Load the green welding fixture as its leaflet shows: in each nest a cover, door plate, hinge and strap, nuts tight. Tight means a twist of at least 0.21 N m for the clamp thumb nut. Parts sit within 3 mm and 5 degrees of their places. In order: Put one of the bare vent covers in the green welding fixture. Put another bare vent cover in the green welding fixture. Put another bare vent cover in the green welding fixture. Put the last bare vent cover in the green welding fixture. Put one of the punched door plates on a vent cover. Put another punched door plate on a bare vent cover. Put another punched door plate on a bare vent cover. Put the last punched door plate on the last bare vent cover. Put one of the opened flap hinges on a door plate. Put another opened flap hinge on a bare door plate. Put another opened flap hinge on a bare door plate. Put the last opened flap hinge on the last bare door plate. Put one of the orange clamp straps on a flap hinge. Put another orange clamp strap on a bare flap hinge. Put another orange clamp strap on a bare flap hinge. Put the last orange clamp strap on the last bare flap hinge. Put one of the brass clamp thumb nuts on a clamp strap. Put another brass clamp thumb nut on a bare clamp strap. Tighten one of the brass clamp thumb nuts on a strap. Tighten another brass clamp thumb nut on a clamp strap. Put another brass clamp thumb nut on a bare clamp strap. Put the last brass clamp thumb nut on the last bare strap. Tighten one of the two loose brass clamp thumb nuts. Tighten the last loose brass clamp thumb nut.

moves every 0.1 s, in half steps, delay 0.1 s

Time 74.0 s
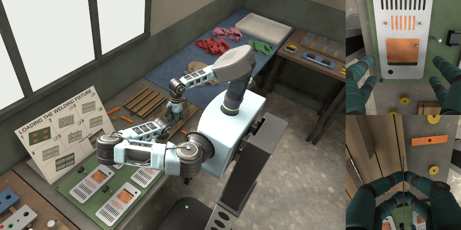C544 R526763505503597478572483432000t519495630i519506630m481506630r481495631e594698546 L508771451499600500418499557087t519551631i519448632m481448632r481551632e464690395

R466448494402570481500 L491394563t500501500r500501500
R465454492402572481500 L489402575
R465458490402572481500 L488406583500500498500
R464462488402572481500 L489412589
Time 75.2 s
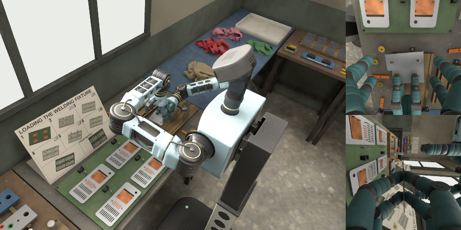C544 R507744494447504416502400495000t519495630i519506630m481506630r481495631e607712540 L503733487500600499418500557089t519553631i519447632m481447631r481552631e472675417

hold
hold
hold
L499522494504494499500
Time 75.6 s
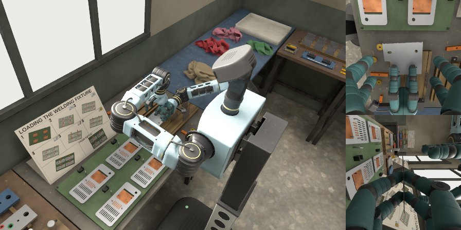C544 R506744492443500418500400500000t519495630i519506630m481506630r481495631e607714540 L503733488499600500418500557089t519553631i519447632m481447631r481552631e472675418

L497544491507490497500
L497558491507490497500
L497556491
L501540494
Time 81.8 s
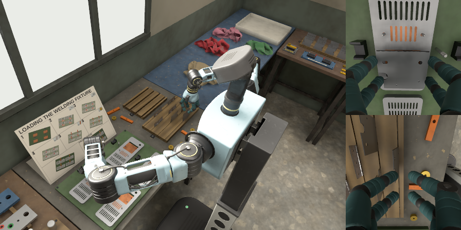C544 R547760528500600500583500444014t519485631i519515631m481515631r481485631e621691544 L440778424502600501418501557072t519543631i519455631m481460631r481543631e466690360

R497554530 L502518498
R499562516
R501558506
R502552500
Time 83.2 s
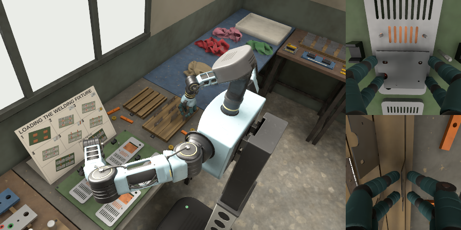C544 R546774533500600500582500443008t519488631i519512631m481513631r481488631e619695544 L440781424503600502418501557073t519543631i519454631m481460631r481543631e466691360

Rt500505500i500496500r500505500 Lt500505500i500495500m500495500r500505500
Rt500505500i500496500m500496500r500505500
Ri500496500m500496500r500504500 Lt500504500
Rt500501500i500499500m500501500r500501500 L500500500t500503500
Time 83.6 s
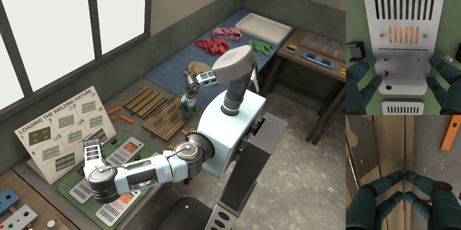C544 R546774533500600500582500443000t519494631i519509631m481509631r481493631e619695544 L440781424503600502418501557081t519547631i519450631m481456631r481547631e466691360

Rt500506496i500491495m500492496r500509495
Rt500512493i500482490m500483491r500518490
Rt500516491i500476486m500477487r500523486
Rt500514492i500477487r500521487
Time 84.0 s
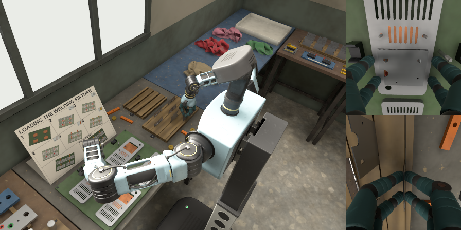C544 R546774533500600500582500443000t519495630i519507630m481508630r481495630e619695544 L440781424503600502418501557084t519550631i519449631m481455631r481548631e466691360

Rm500479488
hold
Rt500514493
Lt500499500
hold
R502496500 L502496498t500501500i500499500m500496500r500501500
R502478500 L502474498t500501500
R500456498498502500500 L502444500
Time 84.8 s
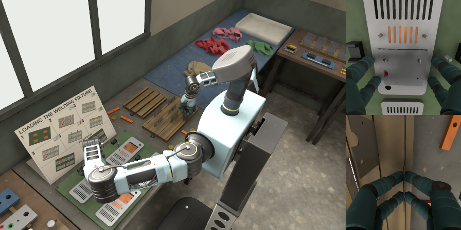C544 R546774533500600500582500443000t519496630i519507630m481507630r481496630e619695544 L440781424503600502418501557084t519549631i519449631m481454631r481549631e466691360

R493430493484512497500e499476504 L509406508i500502500
R484410485467524492500 L521382520
R468408474447538489500 L540372539m500499500
R453416464431548486500 L559376559498500500500
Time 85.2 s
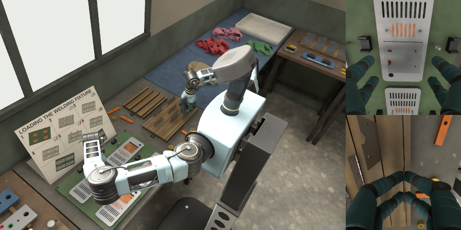C544 R546765532500600494579496439000t519496630i519507630m481507630r481496630e619692544 L440770425503600502417501556084t519550631i519449631m481451631r481549631e467687358

R445432454423552485500 L576390578498500502500
R441444452419556484500 L588404590
R442456450418558484500e467518505 L597418599e478468573
R442464448418558484500e463528502 L604428603
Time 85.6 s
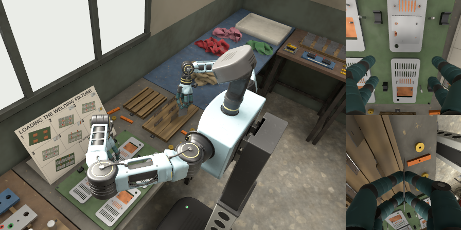C544 R538754526501591459561467428000t519496630i519507630m481507630r481496630e613693545 L450752435501600502417500556084t519550631i519450631m481451631r481549631e465683361

R444472448418558484500 L608438605498500500500
R444476446418558484500 L610446608
R442482446419560484500 L609454610
R443484442419560484500 L611460612500502500500
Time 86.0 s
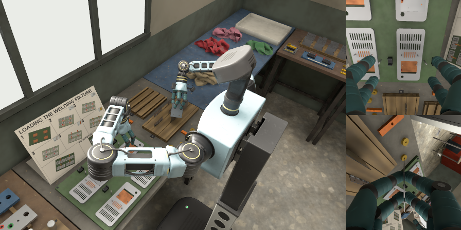C544 R529748517490566426535433435000t519496630i519507630m481507630r481496630e609697546 L466742451501600501417500556084t519550631i519450631m481451631r481549631e462678375

R442488437419560484500 L611464612
R440490433418560484500 L613468612500502502500
R436492424419560484500 L613472610
R433494418423556485500 L611474610
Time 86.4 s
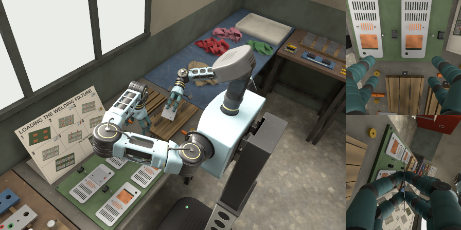C544 R519745508468532411513408462000t519496630i519507630m481507630r481496630e609703544 L483736468500600500418500557084t519550631i519450631m481451631r481549631e463676394

R437496416437546487500 L603480600
R446498424455532490500 L589484586e549488606
R463500443475520494500 L561490557
R479500466 L533494530
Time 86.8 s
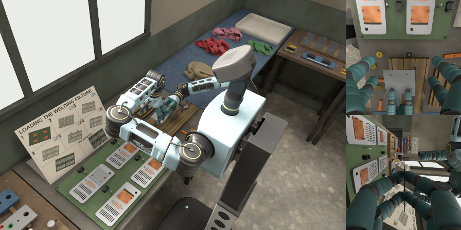C544 R509744497447504415502400494000t519496630i519507630m481507630r481496630e608711541 L499733484500600499418500557084t519550631i519450631m481451631r481549631e470674414

hold
hold
hold
hold
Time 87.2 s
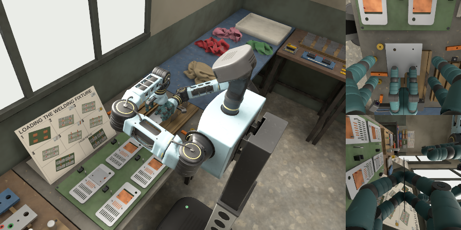C544 R506744493443500418500400500000t519496630i519507630m481507630r481496630e607713540 L503733488500600500418500557084t519550631i519450631m481451631r481549631e473673418

hold
hold
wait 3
L501522496504498501500
L503544496506498501500
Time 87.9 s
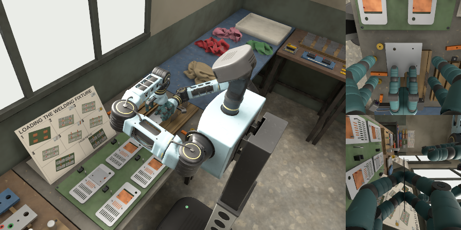C544 R506744493443500418500400500000t519496630i519507630m481507630r481496630e607713540 L503733488500600500418500557084t519550631i519450631m481451631r481549631e473673418

L502558498506498501500
L500558498
L500540498
L501522496502500500500
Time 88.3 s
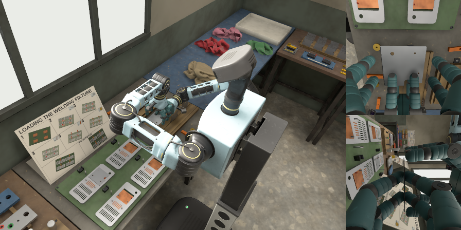C544 R506744493443500418500400500000t519496630i519507630m481507630r481496630e607713540 L503741489500600502417498556084t519550631i519450631m481451631r481549631e472676418

hold
L501502496
hold
hold
Lt500488500i500511500m500511500r500488500
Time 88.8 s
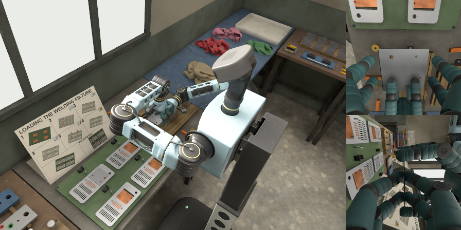C544 R506744493443500418500400500000t519496630i519507630m481507630r481496630e607713540 L503743488499600503417498556084t519550631i519450631m481451631r481549631e472678418

hold
Lt500488500i500511500m500511500r500489500
Lt500499500i500502500m500501500r500498500
Lt500499500i500503500m500503500r500497500
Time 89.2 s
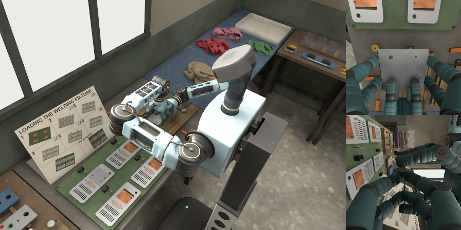C544 R506744493443500418500400500000t519496630i519507630m481507630r481496630e607713540 L503743489499600503417498556066t519540631i519458631m481458631r481541631e472678418

hold
Rt500513493i500477486m500478487r500520488
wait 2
Rt500507497i500488494m500489495r500511495
Rt500501500i500500501m500501500r500501500
Rt500498500i500502500m500502500r500498500
Rt500496500i500504500m500504500r500496500
Rt500491500i500507499m500507500r500491500
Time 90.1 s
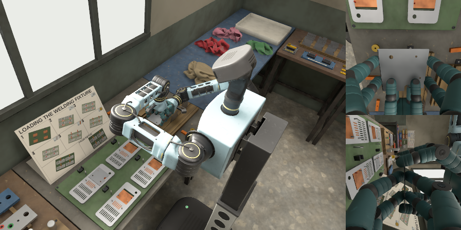C544 R506744493443500418500400500000t519494631i519509631m481510630r481494631e608713540 L503743488499600503417498556066t519541631i519458631m481458631r481541631e472678418

Ri500507500m500507500r500491500
Ri500503500m500503500r500494500
hold
R507498505 L495498491
